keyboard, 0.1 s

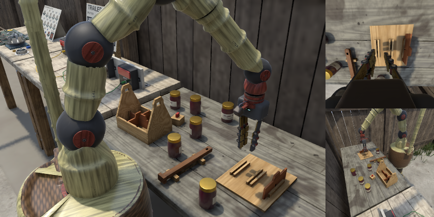R 274 632 854, -1 100 1, 68 2 -73, 28. Camera 767, -2 49 87, 100 5 0

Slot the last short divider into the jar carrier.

> d16 f2 s20
